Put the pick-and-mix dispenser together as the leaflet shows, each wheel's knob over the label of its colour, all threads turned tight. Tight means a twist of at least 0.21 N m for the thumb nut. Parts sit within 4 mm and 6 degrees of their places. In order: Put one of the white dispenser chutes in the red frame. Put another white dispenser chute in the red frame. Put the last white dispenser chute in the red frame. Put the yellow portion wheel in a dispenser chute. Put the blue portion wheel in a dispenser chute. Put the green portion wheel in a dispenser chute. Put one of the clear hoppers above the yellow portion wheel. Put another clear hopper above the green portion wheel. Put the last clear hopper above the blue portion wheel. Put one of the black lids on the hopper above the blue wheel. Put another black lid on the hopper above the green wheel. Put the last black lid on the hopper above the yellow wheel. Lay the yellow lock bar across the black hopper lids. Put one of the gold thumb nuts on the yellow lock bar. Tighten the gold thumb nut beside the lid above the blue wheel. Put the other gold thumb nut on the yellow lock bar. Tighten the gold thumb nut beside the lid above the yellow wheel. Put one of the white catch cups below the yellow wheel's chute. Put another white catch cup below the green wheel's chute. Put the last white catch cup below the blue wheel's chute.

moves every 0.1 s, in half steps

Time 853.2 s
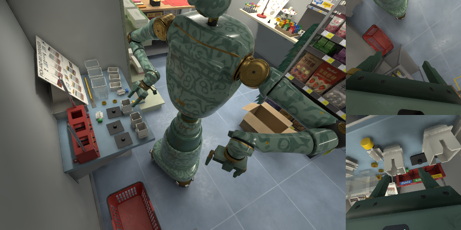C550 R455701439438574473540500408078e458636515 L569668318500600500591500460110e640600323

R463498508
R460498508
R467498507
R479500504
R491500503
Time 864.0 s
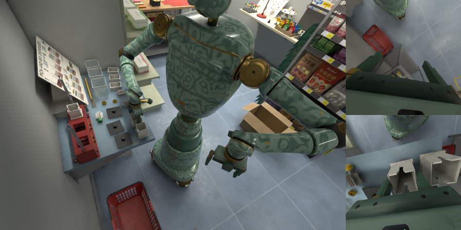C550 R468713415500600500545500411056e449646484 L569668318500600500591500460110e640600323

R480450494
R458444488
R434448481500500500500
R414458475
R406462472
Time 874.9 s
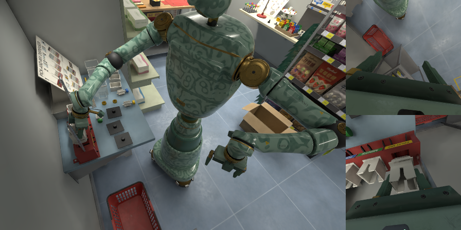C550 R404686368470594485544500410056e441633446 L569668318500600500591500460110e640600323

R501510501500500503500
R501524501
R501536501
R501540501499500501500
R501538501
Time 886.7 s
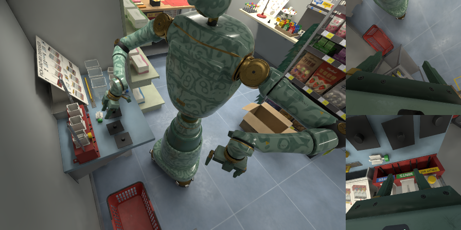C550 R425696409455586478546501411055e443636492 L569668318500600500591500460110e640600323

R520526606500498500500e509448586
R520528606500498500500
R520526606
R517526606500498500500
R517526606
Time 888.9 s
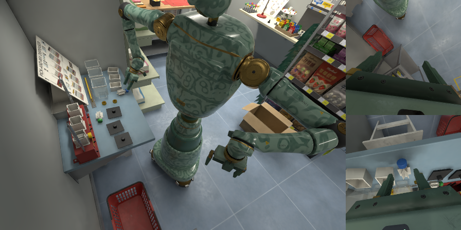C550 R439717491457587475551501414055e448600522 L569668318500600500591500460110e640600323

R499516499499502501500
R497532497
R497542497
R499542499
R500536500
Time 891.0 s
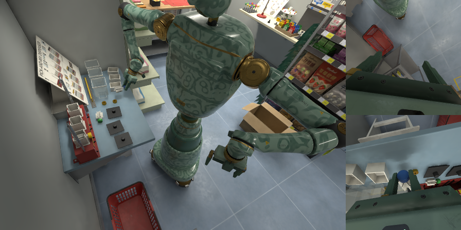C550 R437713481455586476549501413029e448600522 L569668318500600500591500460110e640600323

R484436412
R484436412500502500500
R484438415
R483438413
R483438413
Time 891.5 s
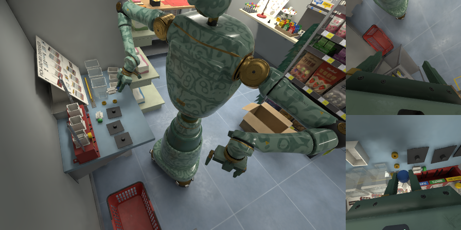C550 R433696458455586477548502412029e446597520 L569668318500600500591500460110e640600323

R477442413497502500500
R467446412
R452458416500502500500
R438468421500502500500
R428480428500504500500e484560460
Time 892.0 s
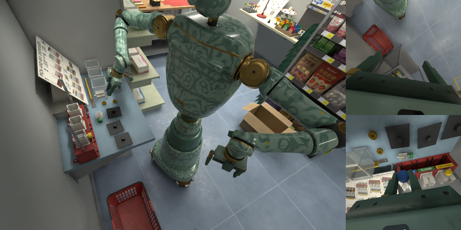C550 R422683436455586477546501411029e444609515 L569668318500600500591500460110e640600323

R416490436
R409500443
R405508450499502501500
R413510456
R427508465
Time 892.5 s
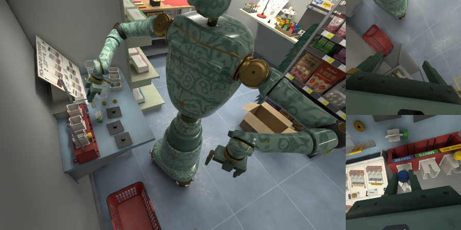C550 R399684421455587478544501410029e440622502 L569668318500600500591500460110e640600323

R445506475
R465504487
R480502494
R492500497
R497500500
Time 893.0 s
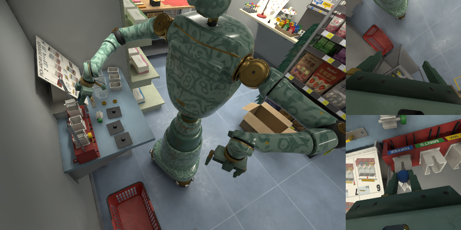C550 R390685417454586478544501410029e439626497 L569668318500600500591500460110e640600323

hold
R500500503500502500500
hold
hold
R501518499500498500500
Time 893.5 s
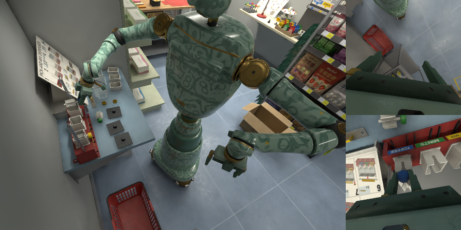C550 R390685417454586478543501410029e439626497 L569668318500600500591500460110e640600323

R501536499501496499500
R501544499
R500542500
R500542500
R501538501
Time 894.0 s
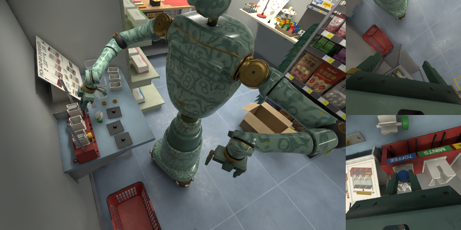C550 R390696417455587478545501411029e441631494 L569668318500600500591500460110e640600323

R501530501
R500522500
R500512500
hold
hold
R501500501500500500516
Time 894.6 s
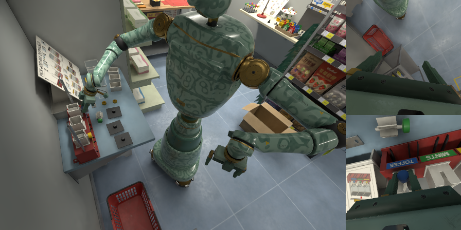C550 R390700417455587478545501411029e442633493 L569668318500600500591500460110e640600323

hold
hold
hold
R500496500
R507484504
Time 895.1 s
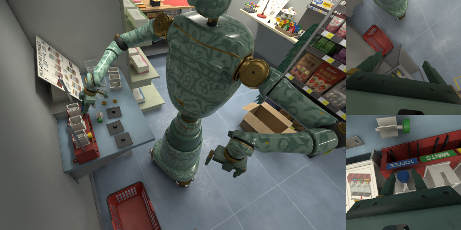C550 R390700417455587478545501411045e442633493 L569668318500600500591500460110e640600323

R517468509
R525456512500502500500
R531454515499506499510
R534472515496518496500
R537492512494528491500
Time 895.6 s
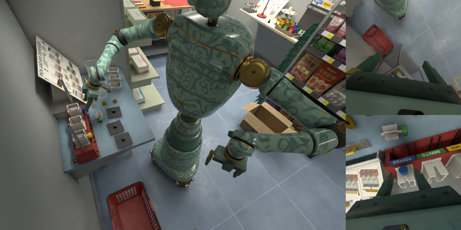C550 R397691420455587480540499408055e441628499 L569668318500600500591500460110e640600323

R535512508492534489500
R530522505492536489500
R528528506492536489500
R527526505493534490500
R527526505492534489500
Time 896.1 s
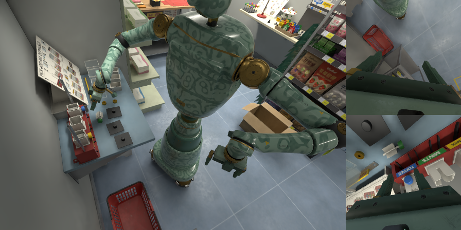C550 R405696422458590487509490401055e444633498 L569668318500600500591500460110e640600323

R524526505492536489500e506514492
R523526503492536489500
R521524502493534490500
R520526503493534490500
R516524502493536490500
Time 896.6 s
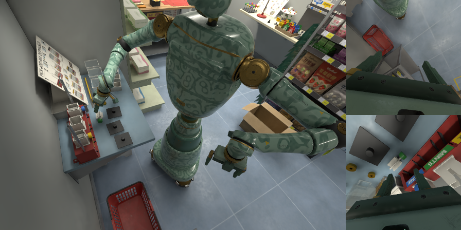C550 R411703422464593493476483405055e446637496 L569668318500600500591500460110e640600323

R514524500492536489500
R513522499490534490500
R511522497492534491500
R509520497493536490500
R504520496492536489500
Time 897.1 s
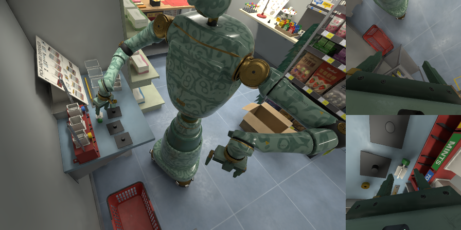C550 R414710422471596497445480419055e448642492 L569668318500600500591500460110e640600323

R501520496490534490500
R500520494492534491500
R494518494493536490500
R492516491492534489500
R487514490490534490500
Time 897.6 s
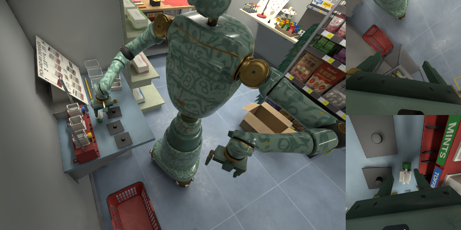C550 R413715420479598497420482443055e450646488 L569668318500600500591500460110e640600323

R483514488492534491500
R483512488493532493500
R485508490494526494500
R489506494496518496500
R492502497497508497500
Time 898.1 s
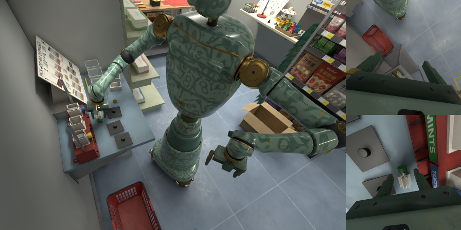C550 R409718418485599496407485466055e450648483 L569668318500600500591500460110e640600323

hold
R499498499500500500500
hold
hold
R501500501
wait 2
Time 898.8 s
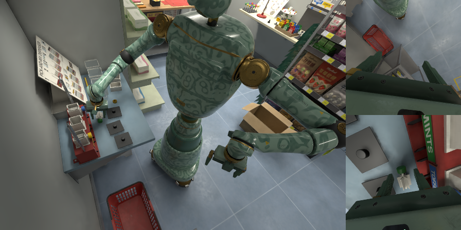C550 R409718418486599496407485467055e450648482 L569668318500600500591500460110e640600323

R501514499499502501500
R500530497
R501542499
R500540500
R500532500
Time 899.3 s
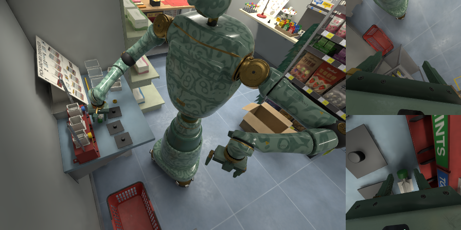C550 R409726417485599496406485468055e452651479 L569668318500600500591500460110e640600323

R500522500
R500512500
hold
hold
hold
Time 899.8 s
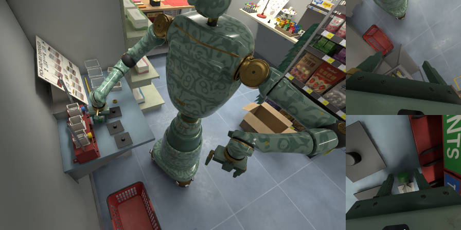C550 R409729417485599496407484468055e453652478 L569668318500600500591500460110e640600323

R501500501500500500460
R501500501500500500460
R500500500500500500462
hold
R500488500
R500472500
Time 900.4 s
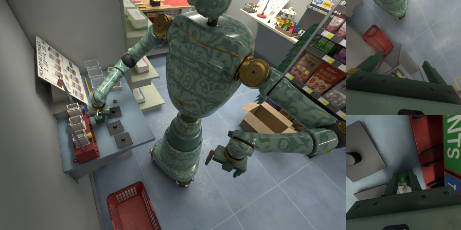C550 R409728417485599496407484468029e453652478 L569668318500600500591500460110e640600323

R503452500500496500500
R510438496499486499500e481476524
R514436492499474499500
R520442489501466499500
R523446486501462499500
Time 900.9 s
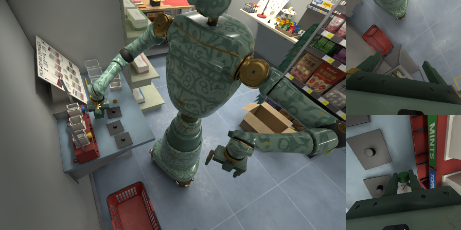C550 R411714416486599493413484454029e449646484 L569668318500600500591500460110e640600323

R523448486500462500500
R523450486500462500500
R524450488501462499500
R523450486501462499500
R520450486500462497500
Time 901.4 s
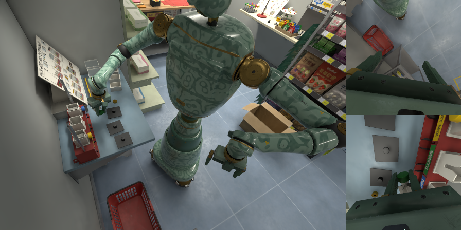C550 R417701412489599489434484427029e446642487 L569668318500600500591500460110e640600323

R517454486499460499500
R513458485500460500500
R507462485500462500500
R503466483500462500500
R499470484500462500500
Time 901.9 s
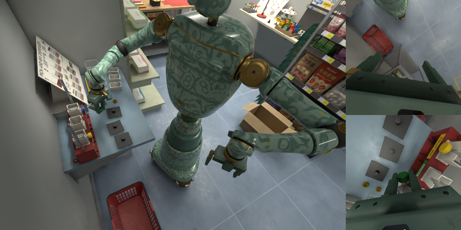C550 R420690408494599485464484408029e442638486 L569668318500600500591500460110e640600323

R495474483500462500500
R488478481501462499500
R483482480500462500500
R478486480500462500500
R475490480500462500500
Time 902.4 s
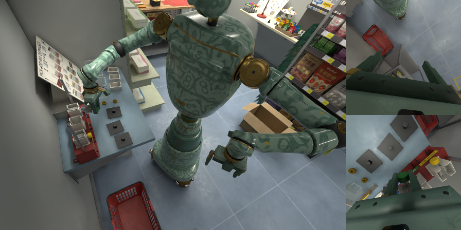C550 R417685403500599485498485401029e440636480 L569668318500600500591500460110e640600323

R469494480500462500500
R465498478499464501500
R459500478499464501500
R456504478500464503500
R461506480501468501500
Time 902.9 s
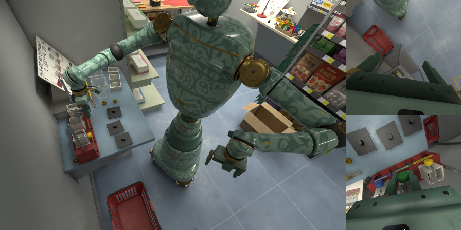C550 R407685397505599485531484406029e438635469 L569668318500600500591500460110e640600323

R471506484501476501500
R482502493499486501500
R492500497499494501500
hold
hold
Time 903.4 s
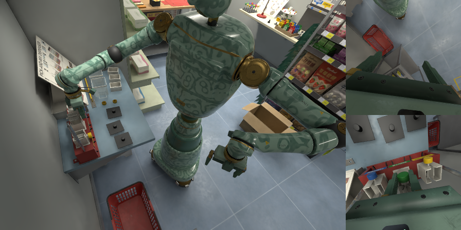C550 R403686395507599486542485411029e438634463 L569668318500600500591500460110e640600323

hold
R501500501500498500500
hold
hold
R500498500
hold
hold
R500498500
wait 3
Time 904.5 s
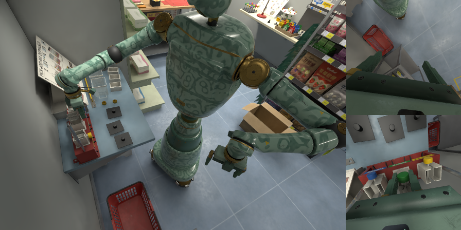C550 R403686395507599486543485411029e438634463 L569668318500600500591500460110e640600323

R501516501500502500500
R501534501499504499500
R501544501
R500544500
R500540500
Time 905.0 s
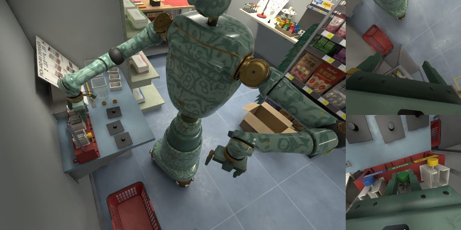C550 R403694395508599486542484411029e440637462 L569668318500600500591500460110e640600323

R500538500
R501530501
R501524501
R500512500
hold
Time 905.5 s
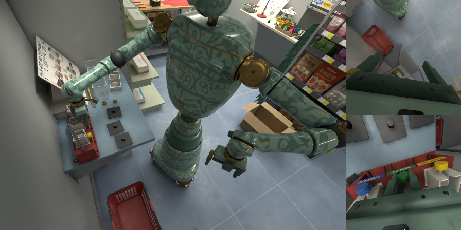C550 R403701395508599486542484410029e442639460 L569668318500600500591500460110e640600323

R500498500
hold
R501500501500500500516
hold
hold
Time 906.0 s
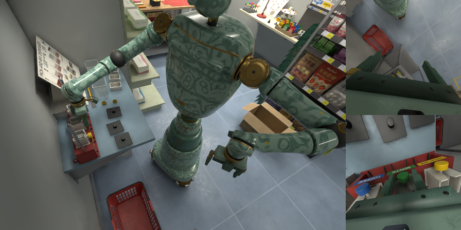C550 R403701395507599486542484410045e442639461 L569668318500600500591500460110e640600323

R500498500
R500496500
R500482503
R497464506
R498448510
